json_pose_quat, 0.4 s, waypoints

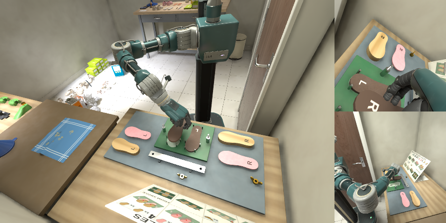R 515 -208 109, 0 1 -100, 46 89 1, 40, tips 15 15 124, 24 69 125, 6 70 125, -10 42 56, -22 41 51. Base. Camera 976 -195 647, -71 -10 -70, -2 99 -12
{"arm": {"position": [0.515, -0.208, 0.109], "rotation": [0.001, 0.239, 0.971, 0.007], "gripper": 0.040, "thumb": [0.015, 0.015, 0.124], "index": [0.024, 0.069, 0.125], "middle": [0.006, 0.070, 0.125], "ring": [-0.010, 0.042, 0.056], "little": [-0.022, 0.041, 0.051]}, "base": [0.000, 0.000, 0.000]}

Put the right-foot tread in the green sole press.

{"arm": {"position": [0.493, -0.224, 0.068], "rotation": [-0.006, 0.180, 0.984, 0.007], "gripper": 0.025, "thumb": [0.015, 0.036, 0.120], "index": [0.022, 0.059, 0.123], "middle": [0.006, 0.060, 0.122], "ring": [-0.011, 0.042, 0.056], "little": [-0.022, 0.042, 0.051]}}
